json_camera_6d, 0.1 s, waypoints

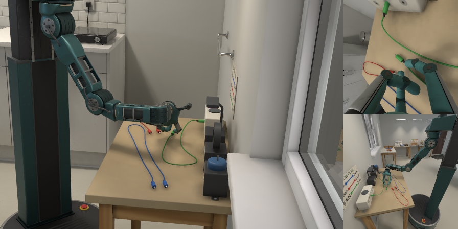R -1 55 1900, 14 49 86, -23 86 -46, 29, tips 0 29 106, 17 10 153, -17 10 153. Base. Camera 1487, 5 -94 -33
{"arm": {"position": [-0.001, 0.055, 1.900], "rotation": [0.964, 0.132, -0.230, -0.227, 0.859, -0.459], "gripper": 0.029, "thumb": [0.000, 0.029, 0.106], "index": [0.017, 0.010, 0.153], "middle": [-0.017, 0.010, 0.153]}, "base": [0.000, 0.000, 0.000]}

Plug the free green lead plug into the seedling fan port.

{"arm": {"position": [0.001, 0.071, 1.927], "rotation": [0.983, 0.106, -0.150, -0.166, 0.867, -0.471], "gripper": 0.029, "thumb": [0.000, 0.029, 0.106], "index": [0.017, 0.010, 0.152], "middle": [-0.017, 0.010, 0.153]}, "base": [0.000, 0.000, 0.000]}
